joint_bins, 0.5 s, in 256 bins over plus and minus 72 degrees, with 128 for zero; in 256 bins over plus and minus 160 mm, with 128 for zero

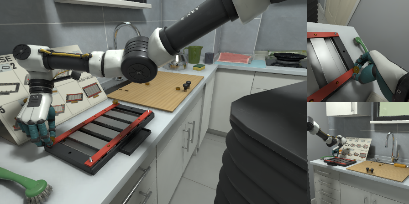R joints 41 39 52 67 -98 -88, 484 -471 44, 0 0 -100, 34 94 0, 20, tips 15 29 125, 24 64 126, 6 64 125, -10 40 66, -21 39 59. Torso joints 356. Base. Camera 359 48 359, -36 -83 -43, -92 40 -2

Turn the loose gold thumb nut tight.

88 142 178 132 174 208 5 129 142 123 127 120 125 128 121 125 128 128 126 128 128 126 128 128 128 128
